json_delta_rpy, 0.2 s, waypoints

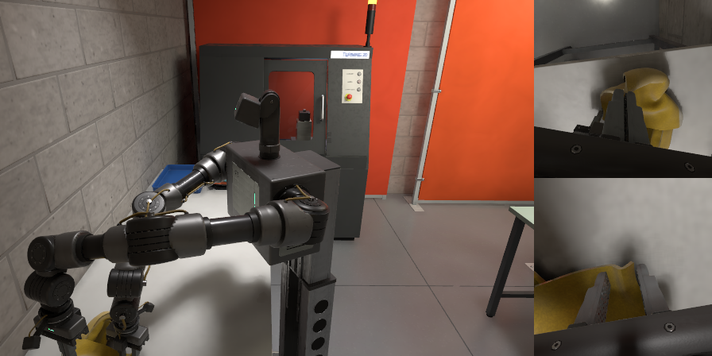R 537 51 15, 8 -7 -99, -75 65 -11, 33. L 661 161 197, -1 0 -100, 70 -72 0, 1. Base. Camera 513 936 934, -40 -83 -39, -90 43 1

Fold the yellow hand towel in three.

{"right": {"position": {"x": 5.3, "y": -5.1, "z": -2.5}, "rotation": {"roll": -1.2, "pitch": -1.6, "yaw": 0.0}, "grip": 0.18}, "left": {"position": {"x": 1.1, "y": 0.4, "z": -0.9}, "rotation": {"roll": 0.0, "pitch": 0.0, "yaw": 0.3}, "grip": 0.00}}
